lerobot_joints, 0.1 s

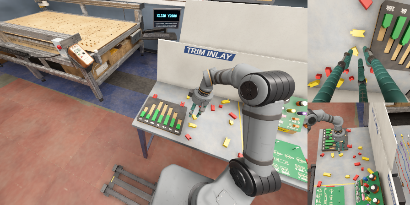R joints 35 -65 29 99 -16 61 -37, 511 101 49, -1 1 -100, -77 64 1, 40. Torso joints 704. Base. Camera 12 196 680, 60 23 -77, 35 -94 0
{"j1.pos": 35.0, "j2.pos": -65.2, "j3.pos": 29.4, "j4.pos": 98.9, "j5.pos": -15.7, "j6.pos": 60.9, "j7.pos": -36.8, "grip.pos": 31, "t1.pos": 704.4, "forward.pos": 0.0, "left.pos": 0.0, "turn_left.pos": 0.0}

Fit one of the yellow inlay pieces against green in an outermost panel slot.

{"j1.pos": 34.9, "j2.pos": -63.3, "j3.pos": 31.2, "j4.pos": 97.0, "j5.pos": -16.1, "j6.pos": 60.8, "j7.pos": -47.9, "grip.pos": 31, "t1.pos": 704.5, "forward.pos": 0.1, "left.pos": -0.3, "turn_left.pos": 0.0}
